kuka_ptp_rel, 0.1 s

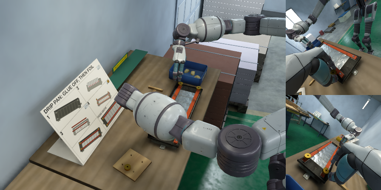R joints 89 39 -71 82 121 -68 -70, 733 -67 102, -6 28 -96, -17 94 28, 35, tips 21 31 153, 29 85 155, 6 86 155. L joints 99 52 -83 75 120 -85 -92, 730 325 90, 0 0 -100, 37 93 0, 18, tips 21 -39 153, 30 -79 155, 5 -76 155. Torso joints 485. Base. Camera 425 1113 962, 31 -71 -64, -92 -40 0

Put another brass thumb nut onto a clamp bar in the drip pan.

R: PTP_REL {A1 -0.06, A2 -0.06, A3 0.04, A4 -0.30, A5 0.11, A6 -0.14, A7 -0.23}
R: GRIP(34.5)
L: PTP_REL {A1 -0.28, A2 0.04, A3 -0.01, A4 0.14, A5 -0.13, A6 0.20, A7 -0.01}
L: GRIP(3.2)
